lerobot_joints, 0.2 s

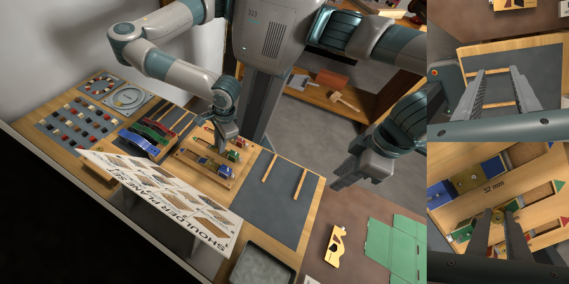R joints 88 12 -95 107 -94 86 -50, 503 41 55, 0 0 -100, -57 -82 0, 21. L joints 111 70 -104 118 -81 91 -44, 492 407 169, 0 0 -100, 100 -2 0, 40. Torso joints 730. Base. Camera 870 211 649, -51 -28 -81, -51 86 3
{"right_j1.pos": 87.8, "right_j2.pos": 12.1, "right_j3.pos": -94.7, "right_j4.pos": 106.9, "right_j5.pos": -93.8, "right_j6.pos": 85.8, "right_j7.pos": -50.1, "right_grip.pos": 17, "left_j1.pos": 110.7, "left_j2.pos": 70.3, "left_j3.pos": -104.1, "left_j4.pos": 118.5, "left_j5.pos": -81.5, "left_j6.pos": 91.3, "left_j7.pos": -43.6, "left_grip.pos": 31, "t1.pos": 730.2, "forward.pos": 0.0, "left.pos": 0.0, "turn_left.pos": 0.0}

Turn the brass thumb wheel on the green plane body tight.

{"right_j1.pos": 87.4, "right_j2.pos": 11.9, "right_j3.pos": -94.1, "right_j4.pos": 106.7, "right_j5.pos": -93.9, "right_j6.pos": 86.4, "right_j7.pos": -14.8, "right_grip.pos": 0, "left_j1.pos": 110.7, "left_j2.pos": 70.3, "left_j3.pos": -104.1, "left_j4.pos": 118.4, "left_j5.pos": -81.4, "left_j6.pos": 91.3, "left_j7.pos": -43.7, "left_grip.pos": 31, "t1.pos": 729.8, "forward.pos": 0.1, "left.pos": -0.1, "turn_left.pos": 0.0}
